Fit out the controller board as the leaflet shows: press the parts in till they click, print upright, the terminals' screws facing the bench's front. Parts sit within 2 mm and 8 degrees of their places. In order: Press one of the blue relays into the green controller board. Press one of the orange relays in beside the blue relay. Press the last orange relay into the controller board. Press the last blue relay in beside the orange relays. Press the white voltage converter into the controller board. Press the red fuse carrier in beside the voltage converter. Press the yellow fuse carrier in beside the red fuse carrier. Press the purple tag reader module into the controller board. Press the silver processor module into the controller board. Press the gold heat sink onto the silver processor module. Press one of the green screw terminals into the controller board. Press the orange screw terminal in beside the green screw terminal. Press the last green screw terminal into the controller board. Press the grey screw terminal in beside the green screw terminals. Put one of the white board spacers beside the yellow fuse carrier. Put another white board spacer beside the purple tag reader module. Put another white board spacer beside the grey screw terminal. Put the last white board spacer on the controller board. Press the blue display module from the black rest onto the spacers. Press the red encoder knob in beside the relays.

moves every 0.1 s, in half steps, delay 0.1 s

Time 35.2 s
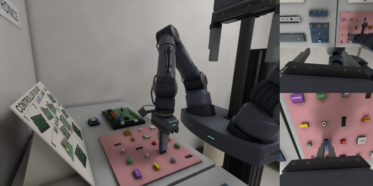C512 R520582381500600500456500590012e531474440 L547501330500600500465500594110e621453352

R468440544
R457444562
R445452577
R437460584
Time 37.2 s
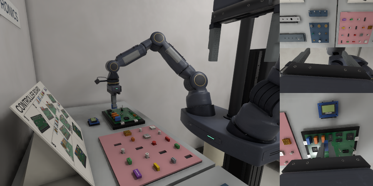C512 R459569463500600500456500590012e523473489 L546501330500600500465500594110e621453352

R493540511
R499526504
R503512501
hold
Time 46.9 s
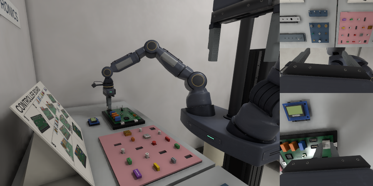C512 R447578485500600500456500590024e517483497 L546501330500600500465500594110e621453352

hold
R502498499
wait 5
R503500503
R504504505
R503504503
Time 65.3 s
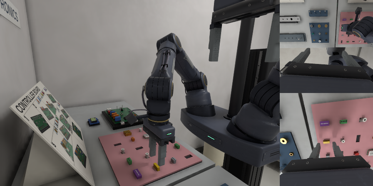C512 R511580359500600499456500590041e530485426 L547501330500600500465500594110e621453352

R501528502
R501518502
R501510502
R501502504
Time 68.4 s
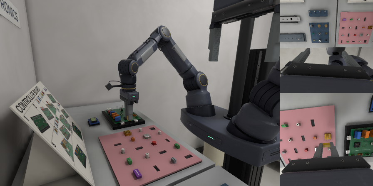C512 R484567417500600499456501590024e526469469 L547501330500600500465500594110e621453352

R452498604
R452498602
R454498602
R452498604
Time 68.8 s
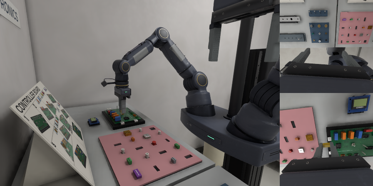C512 R474567438500600499456501590024e526468480 L547501330500600500465500594110e621453352

R452498604
R452500602
R453500600
R456510597
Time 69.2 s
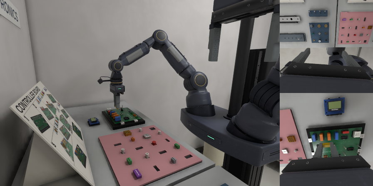C512 R464567459500600499456501590024e526470489 L547501330500600500465500594110e621453352

R461522587
R473538559
R484544535
R494538515
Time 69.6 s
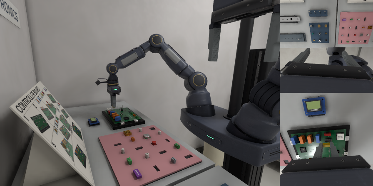C512 R456573475500600499456501590024e523475494 L546501330500600500465500594110e621453352

R499526504
hold
hold
R502498499
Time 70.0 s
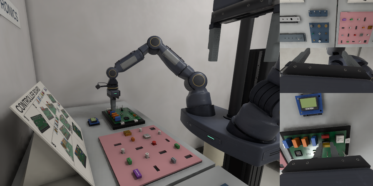C512 R456578476500600500456500590024e520478494 L546501330500600500465500594110e621453352

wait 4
R504498499
hold
R502498499
hold
hold
R502504499
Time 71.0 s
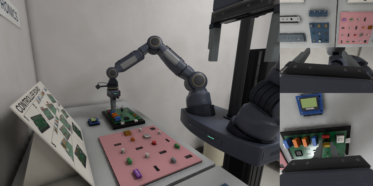C512 R456578476500600500456500590024e520478494 L546501330500600500465500594110e621453352

R502508499
R503510501
R503508501
R503508501e496508506
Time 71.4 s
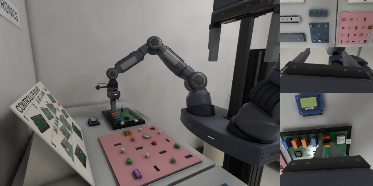C512 R456579476500600499456500590024e520478494 L546501330500600500465500594110e621453352

R502508499e494508506
R502508499
R502508499
hold
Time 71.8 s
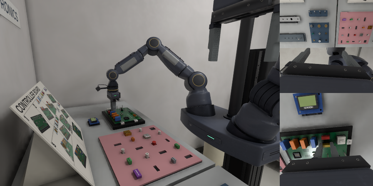C512 R456581476500600500456500590024e519479495 L546501330500600500465500594110e621452352

R502508499
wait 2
R502504499
R502500499500500500515
R502498499500498500507
hold
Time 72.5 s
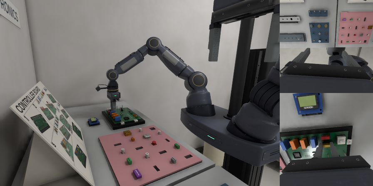C512 R456581476500600500456500590024e519479495 L546501330500600500465500594110e621453352

hold
hold
hold
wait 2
R503482501
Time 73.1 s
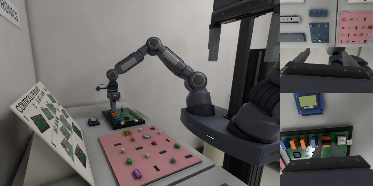C512 R456581476500600500455500589031e519479495 L546501330500600500465500594110e621453352

R502462499500502500517
R506446485
R511442469
R521454443
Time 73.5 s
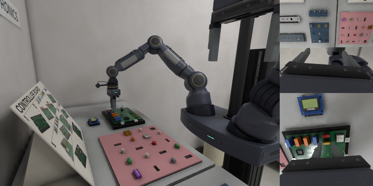C512 R456576476500600500456500590031e521476495 L546501330500600500465500594110e621453352

R529470421
R533486403
R534494398
R535500396
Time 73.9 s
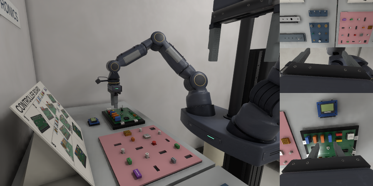C512 R461568460500600500456500590048e524472489 L546501330500600500465500594110e621453352

R535500396
R537500395
R538498397
R536498398
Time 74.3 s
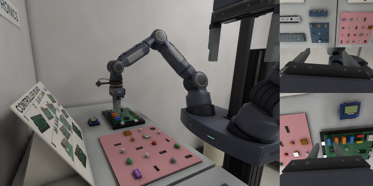C512 R468568438500600500456500590048e523471479 L546501330500600500465500594110e621453352

R535498396
R535500396
R535500396e493516441
R536500398e493518439
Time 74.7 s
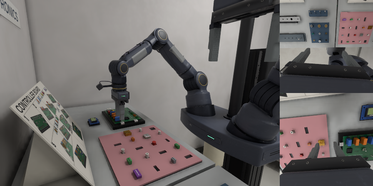C512 R475568416500600500456500590048e522472467 L547501330500600500465500594110e621453352

R536500398e495520434
R535502396e500522429
R534504398e501528428
R536506398
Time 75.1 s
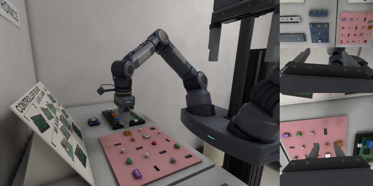C512 R482568395500600500456500590048e521476454 L547501330500600500465500594110e621452352

R536508398
R536512398
R534514398
R533520403
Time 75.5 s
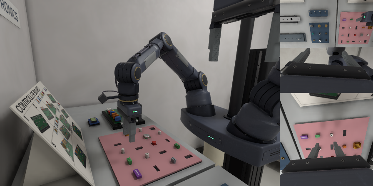C512 R489570373500600500456500590048e523483438 L547501330500600500465500594110e621453352

R533524409
R527530428
R517530450
R508526479
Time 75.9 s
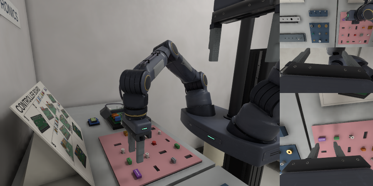C512 R495575354500600500456500590048e527494422 L547501330500600500465500594110e621453352

R502520493
R501510502
hold
R501498504
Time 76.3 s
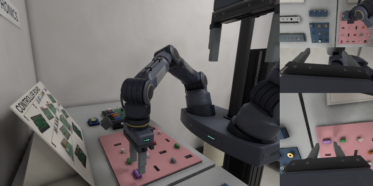C512 R496580351500600500456500590048e527498419 L547501330500600500465500594110e621453352

hold
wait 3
R499498504
hold
hold
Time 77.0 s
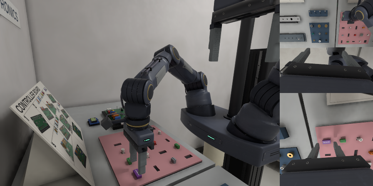C512 R496580351500600500456500590048e527498419 L547501330500600500465500594110e621453352

hold
R501512504
R501524504
R501532504
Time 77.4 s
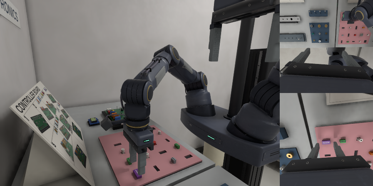C512 R496581351500600500456500590048e527498419 L547501330500600500465500594110e621453352

R503528501
R503520501
R501508502
R501502502
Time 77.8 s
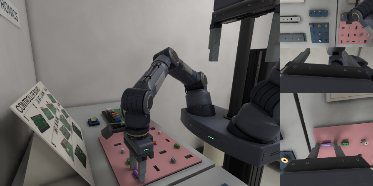C512 R496587351500600500456500590048e526501418 L547501330500600500465500594110e621453352

R501500502500498500460
R501498502500498500460
R501498504500500500460
R503498503
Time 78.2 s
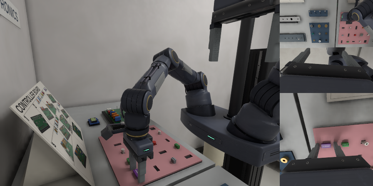C512 R495587351500600500455500589048e526501418 L547501330500600500465500594110e621453352

hold
R501498502500500500468
hold
hold
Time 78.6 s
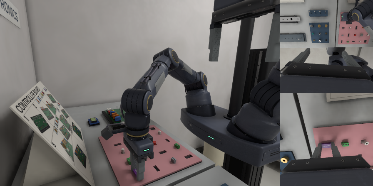C512 R495587351500600500456500590031e526501418 L547501330500600500465500594110e621453352

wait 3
R501482502
R502466506
R498454520
R494456538
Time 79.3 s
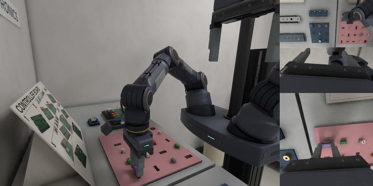C512 R495583352500600500456500590031e527500419 L547501330500600500465500594110e621453352

R487456568
R483460594e480436578
R478468611
R478474613
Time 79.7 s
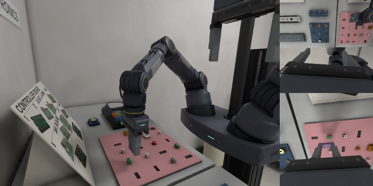C512 R492575366500600500456500590031e524488430 L547501330500600500465500594110e621453352

R477480615
R478482617
R476488618
R476488618
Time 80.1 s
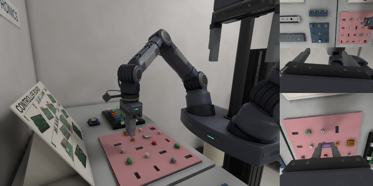C512 R488571390500600500456500590031e523477448 L547501330500600500465500594110e621452352

R477492615
R477492615
R477496615
R478498617
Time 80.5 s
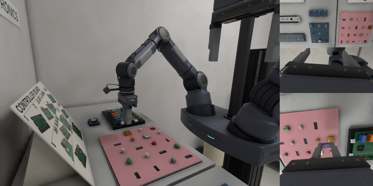C512 R483570413500600500456500590031e524471464 L547501330500600500465500594110e621452352

R479498614
R477498615e512492570
R477498615
R478500617
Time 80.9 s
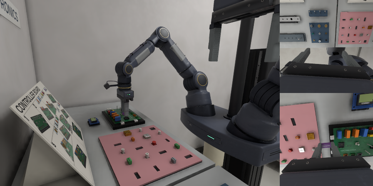C512 R478570434500600500456500590031e527468479 L547501330500600500465500594110e621453352

R477500615
R477502615
R476500613
R478502613
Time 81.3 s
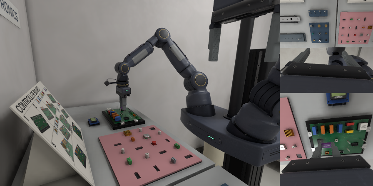C512 R473570458500600500456500590031e530467490 L547501330500600500465500594110e621453352

R478502617
R478504613
R482504592
R487506570
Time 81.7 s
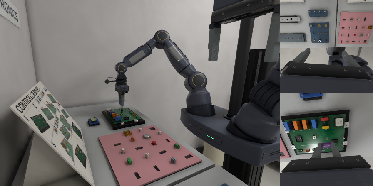C512 R468571484500600500456500590031e532468498 L546501330500600500465500594110e621453352

R494516538
R498524513
R501528502
R502526499
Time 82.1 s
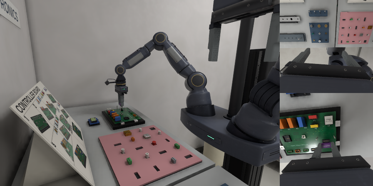C512 R467575491500600500456500590031e530471501 L546501330500600500465500594110e621453352

R504518499
hold
hold
hold
hold
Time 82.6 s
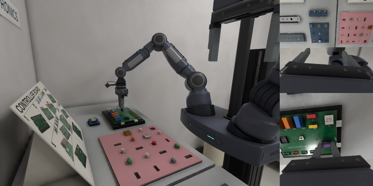C512 R467578491500600500456500590031e529472501 L546501330500600500465500594110e621453352

hold
hold
R501498497
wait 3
R503502501
R503508501
R503510501
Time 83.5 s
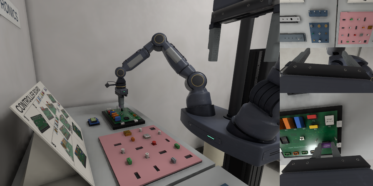C512 R467578490500600500456500590031e528472501 L546501330500600500465500594110e621453352

R502508499
R502508499
R502508499
R502510499
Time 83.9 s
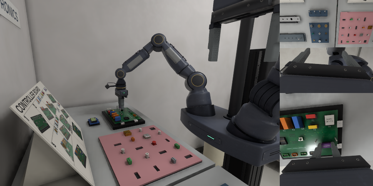C512 R467580491500600500456500590031e528473501 L546501330500600500465500594110e621453352

R502514499
R502510499
hold
hold
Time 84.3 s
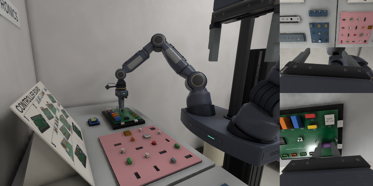C512 R467581491500600500456500590031e527473501 L547501330500600500465500594110e621453352

R502504499
R502500499498500501515
R502498499498500501507
hold
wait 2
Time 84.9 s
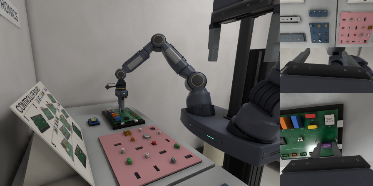C512 R467581491500600500456500590036e527473501 L546501330500600500465500594110e621453352

R503498501
hold
hold
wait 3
R502484499
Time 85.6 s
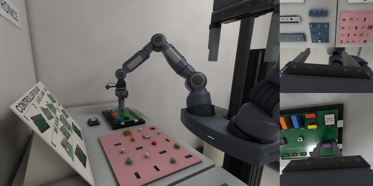C512 R467581491500600500456500590038e527473501 L546501330500600500465500594110e621453352

R503466497500500500504
R510448484
R520442464
R532446437
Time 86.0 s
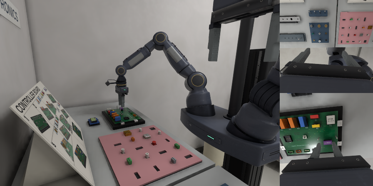C512 R467575489500600499456500590038e530470501 L546501330500600500465500594110e621453352

R544458416
R550472403
R551484399
R553492392e506488475
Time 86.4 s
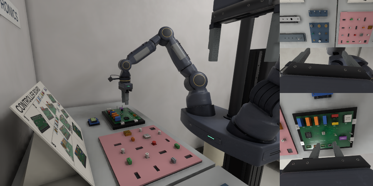C512 R477566471500600500456500590042e537464496 L547501330500600500465500594110e621453352

R552496396e499494473
R554500396e496496468
R554502396e491496461
R553504394500500500500e487500456
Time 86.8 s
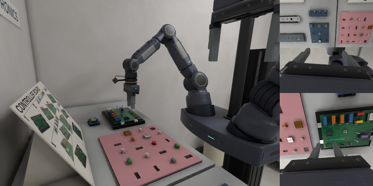C512 R487565449500600500456500590042e537462490 L546501330500600500465500594110e621453352

R552506396e484502453
R553514394
R551520399
R548528404
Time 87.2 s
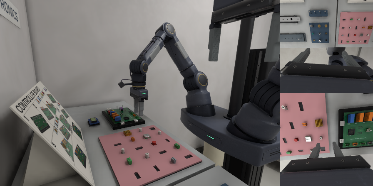C512 R497568427500600500456500590042e534462480 L547501330500600500465500594110e621453352

R543534414
R535540434
R524544458
R511534482
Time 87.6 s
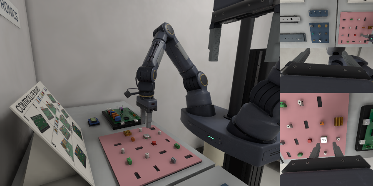C512 R505574412500600501456499590042e530465467 L547501330500600500465500594110e621453352

R503522495
R501510502
hold
hold
